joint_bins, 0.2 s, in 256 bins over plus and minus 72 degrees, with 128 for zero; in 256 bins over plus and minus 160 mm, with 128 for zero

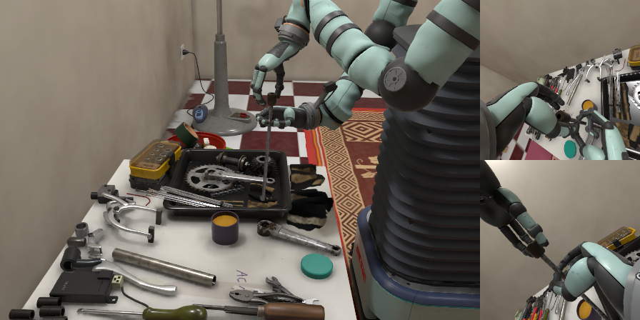R joints 32 12 -57 70 62 40 30, 492 80 604, 37 93 0, 93 -37 0, 0, tips 15 30 90, 16 44 92, 5 38 53. L joints 44 8 -40 102 56 -162 160, 490 68 665, 0 -2 -100, -68 -73 2, 38, tips 13 -14 105, 17 -64 106, 3 -65 105. Torso joints 117. Camera 483 937 969, 7 -88 -46, -100 -8 0

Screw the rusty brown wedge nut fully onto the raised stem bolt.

128 128 128 128 128 128 128 1 128 128 128 128 128 128 128 128 128 123 114 140 122 111 124 127 120 128 128 128 128 128 128 128 128 128 128
